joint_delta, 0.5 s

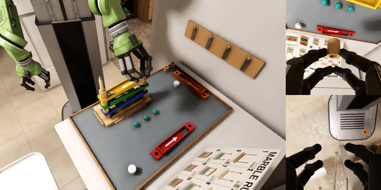R joints -9 -57 20 113 31 -98 -51, 133 -185 799, -9 0 -100, 0 100 0, 44, tips 18 -30 146, 18 30 147, -18 30 146, -18 -30 147. L joints -13 -42 45 115 7 -106 -17, 431 230 1031, 55 33 -77, -53 85 -1, 19, tips 18 17 146, 18 -17 146, -18 -7 142, -18 6 142. Torso joints 819. Base. Camera 839 73 1446, -60 24 -76, 31 95 6

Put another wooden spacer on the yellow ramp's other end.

R500497503505502495502501t500500500i500500500m500500500r500500500 L495378553632524302700485t500489496i500516494m500503499r500496498 T497 B500500500
